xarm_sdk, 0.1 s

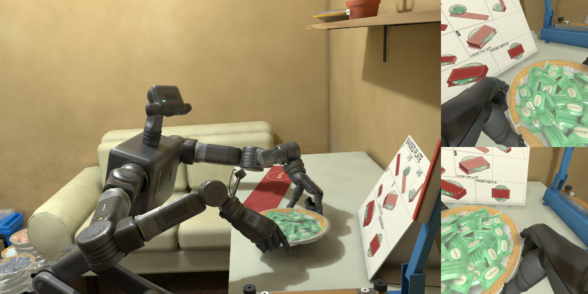R 581 -321 48, 16 44 -88, 93 -36 -1, 64, tips 15 -9 122, 15 98 126, 6 43 75, -10 40 66, -21 39 60. L 654 -132 49, -15 -45 -88, -94 33 0, 70, tips 13 14 120, 15 -99 125, 6 -44 74, -10 -40 67, -21 -39 59. Base. Camera 778 -1367 603, -28 93 -25, 96 27 -7
right.set_servo_cartesian([580.7, -321.5, 47.8, -179.1, -28.0, 68.5])
right.set_gripper_position(569)
right.move_thumb(14.6, -8.7, 122.2)
right.move_index(15.5, 97.8, 125.6)
right.move_middle(5.9, 43.4, 74.6)
right.move_ring(-10.2, 39.8, 66.2)
right.move_little(-21.5, 39.1, 59.6)
left.set_servo_cartesian([653.5, -131.6, 48.7, -179.7, -28.1, -109.5])
left.set_gripper_position(622)
left.move_thumb(12.9, 13.9, 120.5)
left.move_index(15.4, -99.1, 125.2)
left.move_middle(5.9, -43.6, 74.3)
left.move_ring(-9.9, -40.3, 66.7)
left.move_little(-20.9, -38.8, 59.2)
base.move(0.0, 0.0, 0.0)

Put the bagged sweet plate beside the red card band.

right.set_servo_cartesian([581.5, -317.0, 49.2, -179.3, -28.0, 69.1])
right.set_gripper_position(556)
right.move_thumb(19.1, -8.6, 122.2)
right.move_index(18.5, 95.9, 126.4)
right.move_middle(6.0, 43.4, 74.5)
right.move_ring(-10.3, 40.2, 66.0)
right.move_little(-20.6, 39.2, 59.5)
left.set_servo_cartesian([649.8, -136.3, 50.3, -179.7, -28.2, -110.4])
left.set_gripper_position(492)
left.move_thumb(17.0, 7.9, 122.5)
left.move_index(19.0, -91.5, 127.1)
left.move_middle(6.0, -43.1, 74.4)
left.move_ring(-10.0, -40.7, 65.7)
left.move_little(-20.6, -38.8, 59.2)
base.move(-3.5, 8.0, 0.0)
